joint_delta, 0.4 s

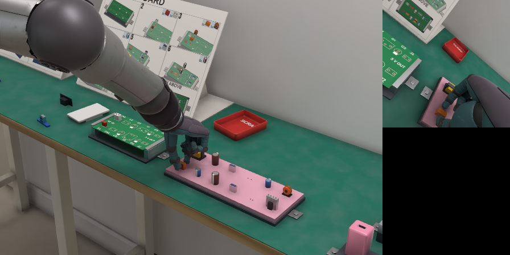R joints 31 91 52 99 -135 21 52, 509 184 35, 0 0 -100, 64 77 0, 6, tips 15 32 125, 15 62 126, 7 43 74, -10 41 66, -21 39 60. Torso joints 844. Camera 523 -934 726, 0 88 -48, 100 0 0

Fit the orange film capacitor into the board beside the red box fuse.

R501504500498497500500494t500506500i501494500m500500500r500500499l500500499
